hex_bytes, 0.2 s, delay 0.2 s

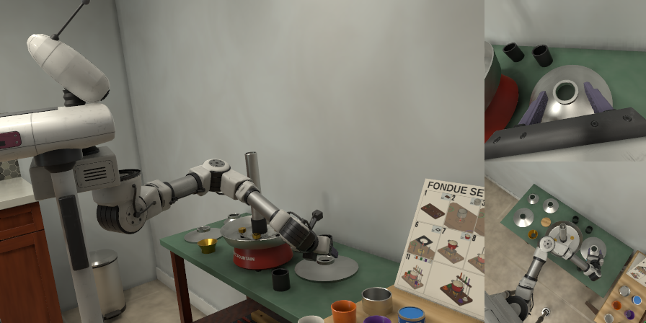R 185 588 1426, 42 59 69, 86 0 -52, 70. Base. Camera 652, -2 19 98, 99 11 0

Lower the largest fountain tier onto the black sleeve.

8027F58538008008005CA800800800
